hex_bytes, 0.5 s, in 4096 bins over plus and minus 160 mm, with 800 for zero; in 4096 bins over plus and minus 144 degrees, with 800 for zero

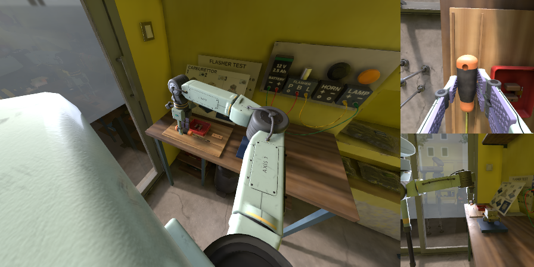R -91 479 533, -3 100 2, 43 -1 90, 33. Base. Camera 1351, 0 69 72, 100 0 0

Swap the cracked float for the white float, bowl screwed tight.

78AA565577FE95680ACB6800800800
